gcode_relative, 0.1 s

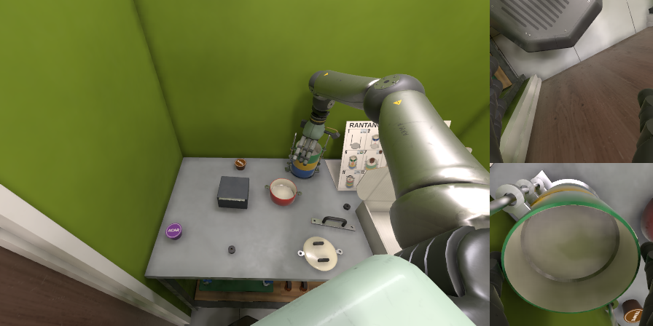R 604 -551 956, -1 3 -100, -54 84 3, 126, tips 0 -74 145, 23 101 130, 0 74 147, -23 101 130. L 163 196 755, -22 0 -98, -56 82 12, 126, tips 0 76 145, 23 -74 147, 0 -74 147, -23 -74 147. Base. Head -24 46. Camera 127 -35 1542, 63 -28 -72, -41 -91 0

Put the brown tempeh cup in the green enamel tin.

T1 G91 G1 X-0.4 Y1.1 Z7.9
T1 M100 (ring) 0.0 1.0 -1.2
